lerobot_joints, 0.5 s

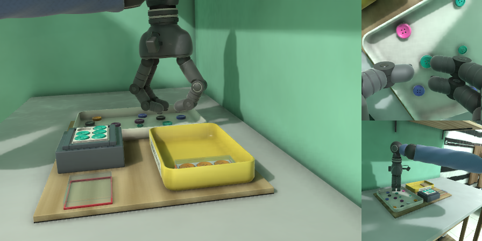R joints 27 1 3 72 -14 -98 -109, 883 -268 44, 2 -3 -100, -50 87 -3, 18, tips 0 -21 159, 15 20 160, -15 20 160. Torso joints 930. Base. Camera 410 -862 219, 62 74 -25, 76 -65 -4
{"j1.pos": 27.0, "j2.pos": 1.4, "j3.pos": 3.2, "j4.pos": 71.6, "j5.pos": -14.2, "j6.pos": -97.6, "j7.pos": -109.2, "grip.pos": 12, "thumb_x.pos": 0.0, "thumb_y.pos": -21.2, "thumb_z.pos": 158.8, "index_x.pos": 15.2, "index_y.pos": 19.8, "index_z.pos": 160.2, "middle_x.pos": -15.2, "middle_y.pos": 19.6, "middle_z.pos": 160.1, "t1.pos": 929.8, "forward.pos": 0.0, "left.pos": 0.0, "turn_left.pos": 0.0}

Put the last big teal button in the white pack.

{"j1.pos": 26.4, "j2.pos": 1.6, "j3.pos": 2.4, "j4.pos": 69.8, "j5.pos": -14.2, "j6.pos": -95.2, "j7.pos": -108.5, "grip.pos": 12, "thumb_x.pos": 0.0, "thumb_y.pos": -21.1, "thumb_z.pos": 158.9, "index_x.pos": 15.2, "index_y.pos": 19.1, "index_z.pos": 160.0, "middle_x.pos": -15.2, "middle_y.pos": 19.9, "middle_z.pos": 160.0, "t1.pos": 929.8, "forward.pos": 0.0, "left.pos": 0.0, "turn_left.pos": 0.0}
